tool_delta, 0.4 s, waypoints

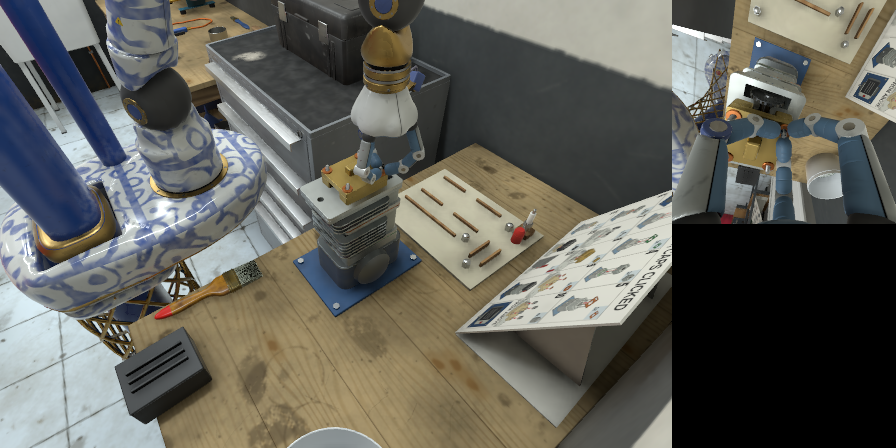R 54 374 455, 0 100 0, 40 0 -91, 11, tips 0 -13 132, 12 6 133, -12 7 132. Base. Camera 622, -3 73 68, 100 4 0

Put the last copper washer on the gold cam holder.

R500500500500500500504t500498500i502501500m498501500 B500500500
